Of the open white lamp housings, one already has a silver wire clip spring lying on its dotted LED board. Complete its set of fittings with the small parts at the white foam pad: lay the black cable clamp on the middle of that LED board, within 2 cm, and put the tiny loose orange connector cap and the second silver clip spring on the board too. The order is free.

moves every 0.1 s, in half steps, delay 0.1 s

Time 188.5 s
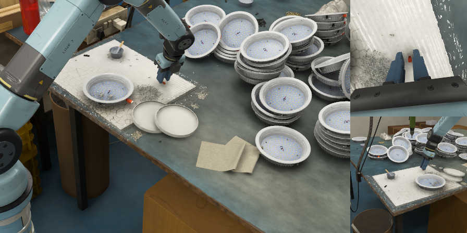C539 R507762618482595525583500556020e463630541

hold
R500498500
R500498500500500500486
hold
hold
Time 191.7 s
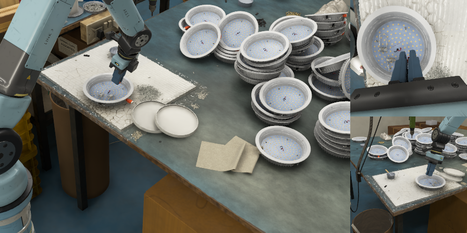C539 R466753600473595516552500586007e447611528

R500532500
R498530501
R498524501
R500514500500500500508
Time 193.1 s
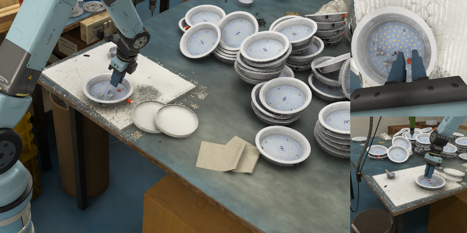C539 R465755603474595515550500587020e447613531

R438490597492480488500
R438498603494478485500
R438498603495476483500
R437500601495474483500
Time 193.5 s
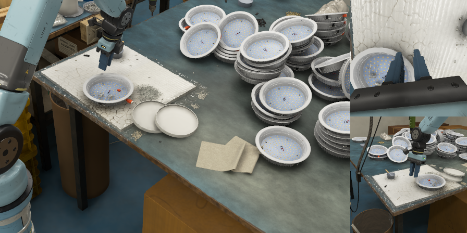C539 R452752623481598507538500593022e436616544

R437500601495474483500
R440502598498476484500
R446506590498478486500
R460516565499482488500
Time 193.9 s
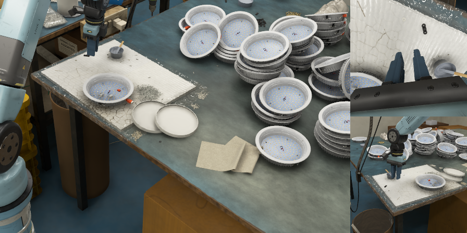C539 R439752645493600501519500598022e423625559

R475522543499486490500
R491514519
R497504505501498498500
hold
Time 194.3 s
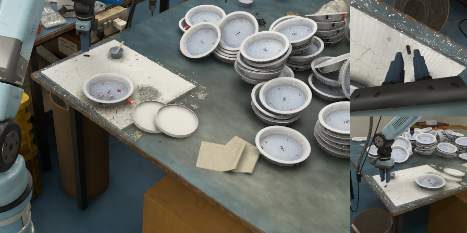C539 R433756655499600499509501600022e418631567

hold
R499508498
R499520498
R499530498500498500500
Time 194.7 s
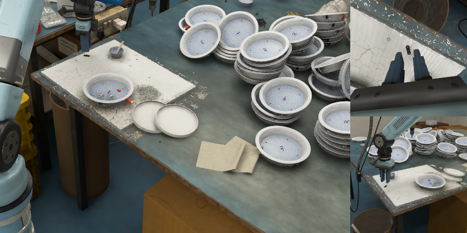C539 R433757655500600500509500600022e417631567

R499530498
R499522498
R499514498
hold
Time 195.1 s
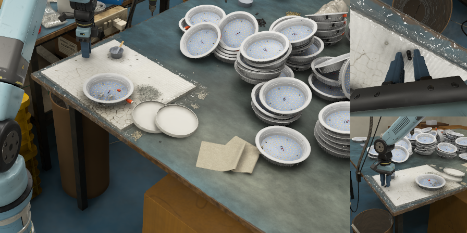C539 R433763655500600500508500600022e418634570

R500500500
R500496500500500500484
R500498500
hold
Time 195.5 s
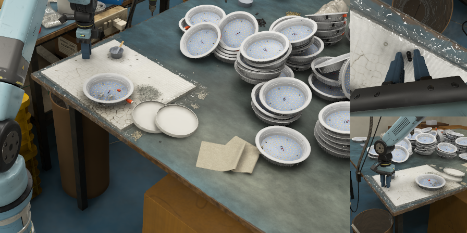C539 R433764654500600500508500600022e418635570

hold
hold
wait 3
R499474498
R505448488
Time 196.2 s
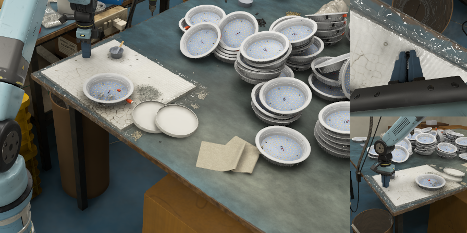C539 R433764655500600500508500600008e418635570

R520438453
R538448414
R551464388
R557486378
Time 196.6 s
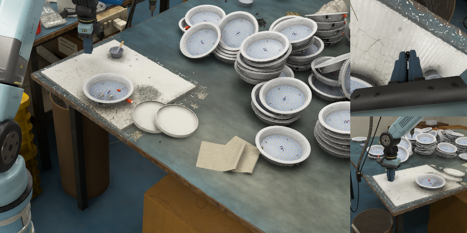C539 R438753645500600500508500600008e419624560

R560496373
R560498373
R558496375
R554498383
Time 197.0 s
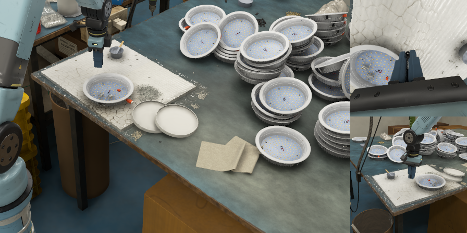C539 R450752618500600501508499600008e425613545

R542502407
R528506436
R514504469
hold
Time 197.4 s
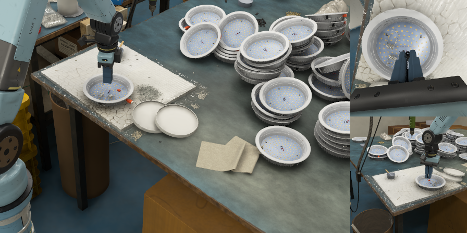C539 R460753598500600501508499600008e429608534

hold
R498498501
R498500501
R498510501
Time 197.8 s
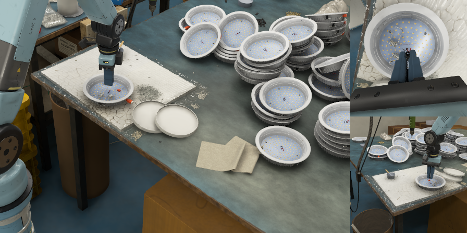C539 R460753597500600500508500600008e430608534

R500524500
R500532500
R500532500
R498526501
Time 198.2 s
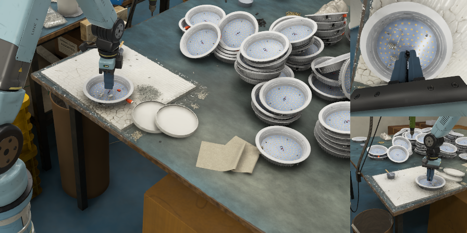C539 R460758597500600500508500600008e431610537

R498516501500500500508
R500506500
R500502500
hold
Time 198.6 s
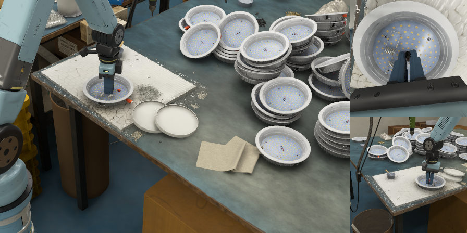C539 R460762597500600500508500600016e432612540

hold
hold
R499476498
R499450496500500500540
R496420495500500500540
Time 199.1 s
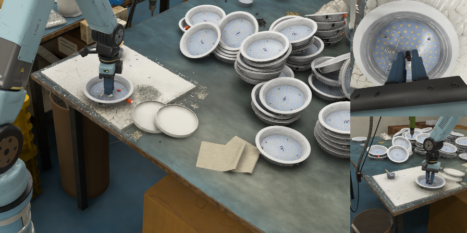C539 R460761597500600500508500600016e432611539

R493402491500500500540
R489392482500500500540
R487398475500500500540
R487422475500500500540
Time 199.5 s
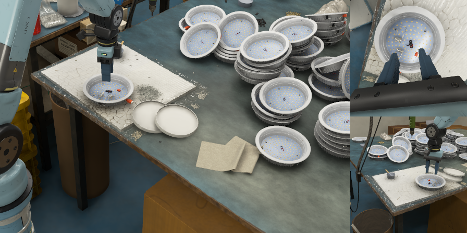C539 R459742595500600500508500600045e425602526

R488448479498500501540
R492474488
R497490497500500500500
hold
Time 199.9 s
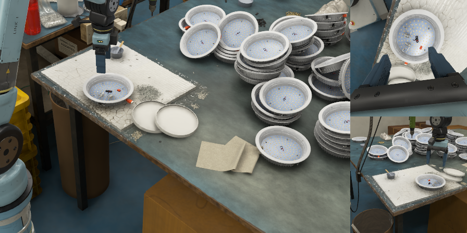C539 R457730590500600500508500600081e420597516

hold
hold
hold
hold
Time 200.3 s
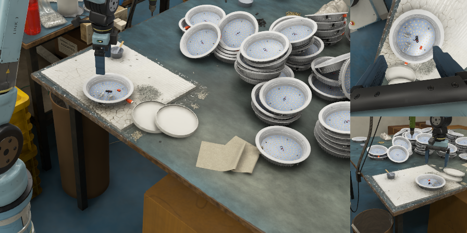C539 R457730590500600500508500600094e420597516

hold
hold
hold
hold
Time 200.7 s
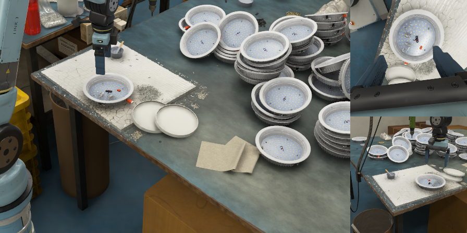C539 R457730590500600500508500600094e420597516

hold
hold
hold
hold
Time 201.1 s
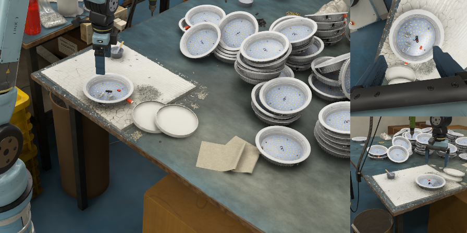C539 R457730590500600500508500600094e420597516

done
